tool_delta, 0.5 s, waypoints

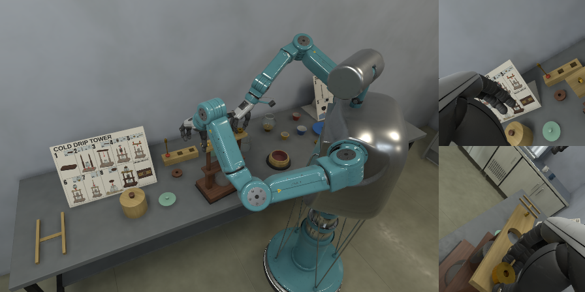R 106 775 1015, -2 100 1, -86 -1 -52, 25, tips 14 25 125, 21 66 126, 4 63 125. L -75 657 777, 1 100 0, 70 0 -72, 74, tips 15 -2 124, 21 -91 126, 4 -91 125. Base. Camera 1104, 1 65 76, 100 -2 0

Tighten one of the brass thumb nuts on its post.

R500499500501501449512t500494500i500507500m500509500 L500500500500500500501t500500500i500500500m500500500 B500500500
